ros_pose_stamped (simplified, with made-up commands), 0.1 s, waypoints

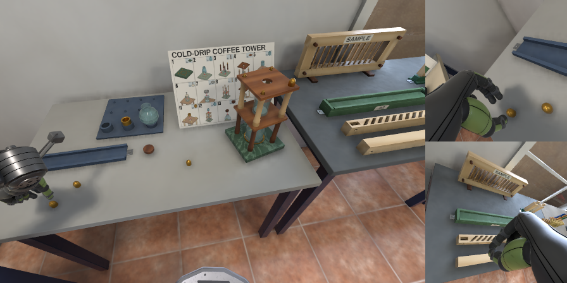R 521 -480 1094, -1 0 -100, 94 -35 -1, 0, tips 14 41 123, 18 52 125, 7 44 68, -10 41 61, -22 40 55. L 340 490 791, 1 3 -100, -16 -99 -4, 27, tips 15 -26 124, 23 -68 126, 6 -68 125, -10 -40 66, -21 -39 59. Base. Camera 99 2 1304, 66 1 -75, 2 -100 0
right_pose: {position: {x: 0.5210, y: -0.4802, z: 1.0945}, orientation: {x: -0.820, y: -0.572, z: 0.004, w: 0.002}}
right_gripper: {position: 0.0000}
right_thumb: {thumb_x: 0.0144, thumb_y: 0.0410, thumb_z: 0.1230}
right_index: {index_x: 0.0179, index_y: 0.0523, index_z: 0.1254}
right_middle: {middle_x: 0.0065, middle_y: 0.0438, middle_z: 0.0682}
right_ring: {ring_x: -0.0099, ring_y: 0.0412, ring_z: 0.0608}
right_little: {little_x: -0.0215, little_y: 0.0399, little_z: 0.0554}
left_pose: {position: {x: 0.3395, y: 0.4902, z: 0.7913}, orientation: {x: -0.996, y: 0.083, z: -0.001, w: 0.018}}
left_gripper: {position: 0.0274}
left_thumb: {thumb_x: 0.0147, thumb_y: -0.0257, thumb_z: 0.1242}
left_index: {index_x: 0.0234, index_y: -0.0681, index_z: 0.1256}
left_middle: {middle_x: 0.0062, middle_y: -0.0681, middle_z: 0.1254}
left_ring: {ring_x: -0.0096, ring_y: -0.0400, ring_z: 0.0658}
left_little: {little_x: -0.0210, little_y: -0.0391, little_z: 0.0592}
base: {forward: 0.0000, left: 0.0000, turn_left: 0.000}

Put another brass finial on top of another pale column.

right_pose: {position: {x: 0.5214, y: -0.4810, z: 1.0940}, orientation: {x: -0.820, y: -0.572, z: 0.004, w: 0.003}}
right_thumb: {thumb_x: 0.0154, thumb_y: 0.0449, thumb_z: 0.1226}
right_index: {index_x: 0.0177, index_y: 0.0501, index_z: 0.1247}
right_middle: {middle_x: 0.0065, middle_y: 0.0438, middle_z: 0.0686}
right_ring: {ring_x: -0.0100, ring_y: 0.0406, ring_z: 0.0618}
right_little: {little_x: -0.0214, little_y: 0.0393, little_z: 0.0562}
left_pose: {position: {x: 0.3354, y: 0.4949, z: 0.7662}, orientation: {x: -0.997, y: 0.070, z: -0.001, w: 0.016}}
left_gripper: {position: 0.0275}
left_thumb: {thumb_x: 0.0148, thumb_y: -0.0257, thumb_z: 0.1242}
left_index: {index_x: 0.0235, index_y: -0.0680, index_z: 0.1254}
left_middle: {middle_x: 0.0062, middle_y: -0.0674, middle_z: 0.1254}
left_ring: {ring_x: -0.0097, ring_y: -0.0402, ring_z: 0.0649}
left_little: {little_x: -0.0212, little_y: -0.0395, little_z: 0.0589}
base: {forward: 0.0000, left: 0.0000, turn_left: 0.001}
